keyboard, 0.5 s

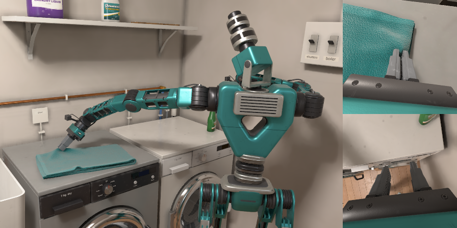R 321 400 1728, -30 88 36, 77 0 64, 42. L -512 575 1448, -60 71 -37, -53 0 85, 7. Camera 627, 1 26 97, 100 -4 0

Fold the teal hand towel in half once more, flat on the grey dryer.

L> f1 z36
